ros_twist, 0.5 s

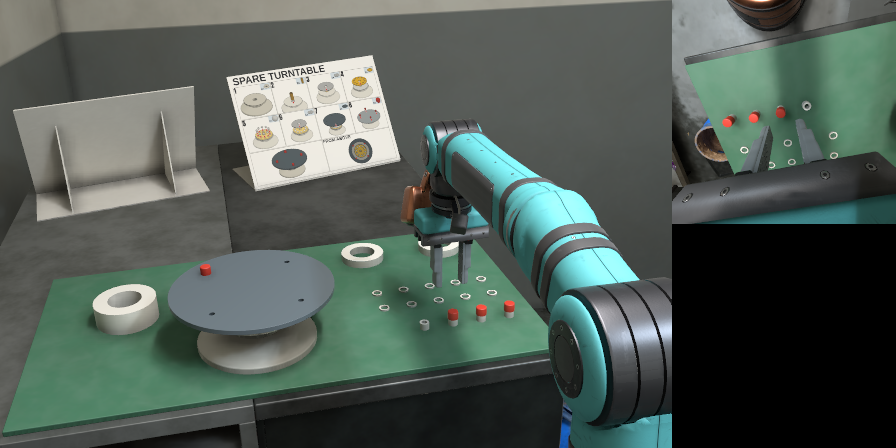R 665 -139 100, 0 1 -100, 15 99 1, 33. Camera -316 416 701, 86 -31 -41, -37 -93 -5

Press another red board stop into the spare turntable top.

twist: {linear: {x: -0.003, y: -0.006, z: -0.069}, angular: {x: 0.00, y: 0.00, z: 0.00}}
gripper: {position: 0.033}
